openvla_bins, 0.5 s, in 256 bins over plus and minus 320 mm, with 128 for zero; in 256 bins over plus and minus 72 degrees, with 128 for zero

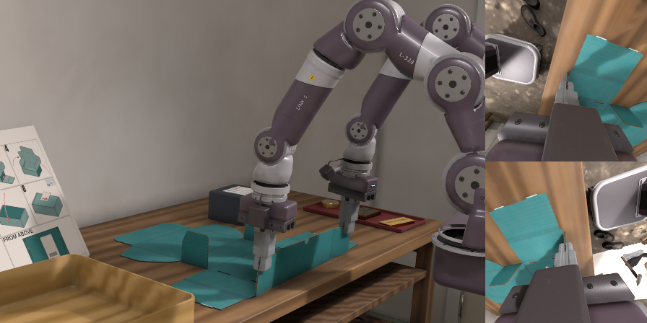R 231 146 1653, -11 97 22, 76 22 -62, 2. L 37 187 1375, -9 97 20, -87 -18 45, 2. Base. Camera 503, 5 -98 -18

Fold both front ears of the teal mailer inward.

108 125 131 139 35 107 0 117 124 145 120 223 148 1 128 128 128
